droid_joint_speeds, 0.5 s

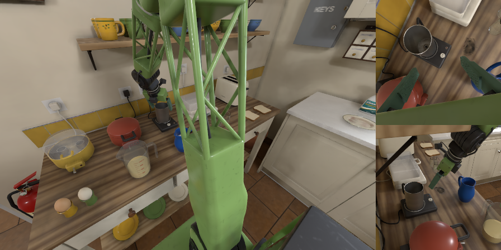R joints 5 11 124 145 -31 72, 662 -125 191, 28 -32 -91, -76 -65 0, 101. Torso joints 556. Camera 11 145 591, 65 -45 -61, -57 -82 0

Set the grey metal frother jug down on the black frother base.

[0.00, -0.02, 0.02, -0.02, 0.01, 0.02, 0.02, 0.000]
